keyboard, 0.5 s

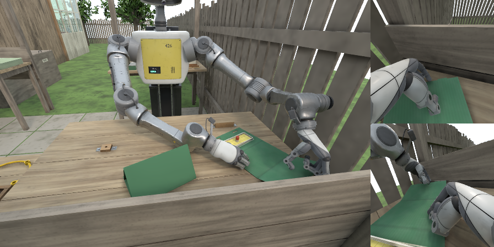R 243 458 511, 75 62 23, 46 -23 -86, 0, tips 22 47 87, 19 51 134, 7 47 80, -11 44 71. L 377 421 397, -40 89 -23, -70 -13 71, 26, tips 15 -22 122, 16 -82 124, 7 -47 80, -11 -44 71. Base. Camera 471, 0 50 86, 100 -1 0

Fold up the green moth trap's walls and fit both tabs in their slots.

R> index 0 1 0 L> a21 r44 w30 k6 l4 x16 index 1 2 -1
